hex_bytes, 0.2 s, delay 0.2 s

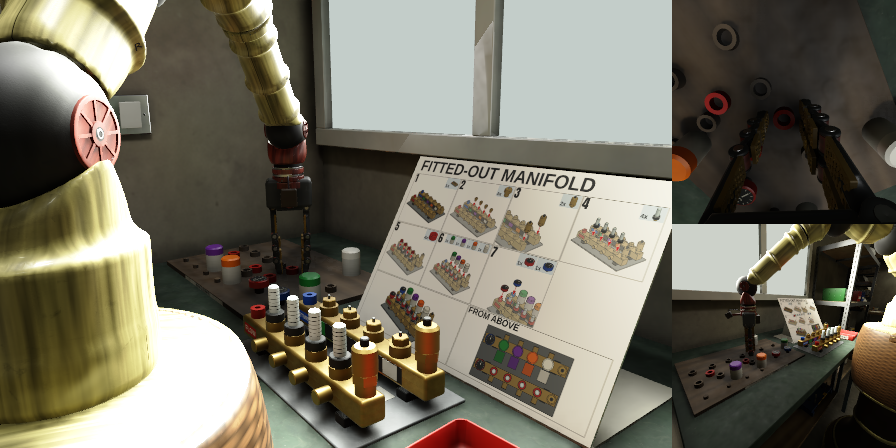R -102 334 1097, 0 100 -1, 100 1 9, 39. Base. Camera 1215, -1 22 97, 100 3 0

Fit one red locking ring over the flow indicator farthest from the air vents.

7F97FF80180A7F8800D5C800800800
